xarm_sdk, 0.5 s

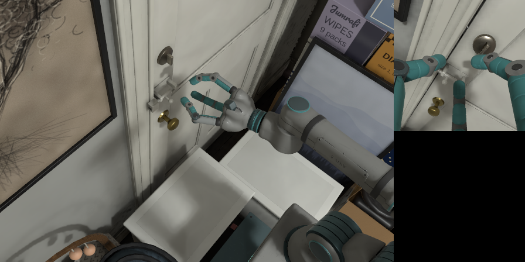R 558 -7 1234, 97 15 -17, 16 -99 1, 45, tips 0 -34 179, 27 16 179, -27 16 179. Camera 229 500 2054, 25 -44 -86, -76 -64 11
arm.set_servo_cartesian([557.7, -7.0, 1233.8, 176.1, -80.3, 12.8])
arm.set_gripper_position(208)
arm.move_thumb(0.0, -34.3, 178.9)
arm.move_index(27.2, 15.6, 179.1)
arm.move_middle(-27.4, 15.6, 179.1)

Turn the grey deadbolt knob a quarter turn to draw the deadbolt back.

arm.set_servo_cartesian([603.2, -44.3, 1241.6, 178.7, -88.4, 1.6])
arm.set_gripper_position(159)
arm.move_thumb(0.0, -31.2, 179.2)
arm.move_index(26.0, 15.2, 179.0)
arm.move_middle(-26.1, 15.3, 179.0)
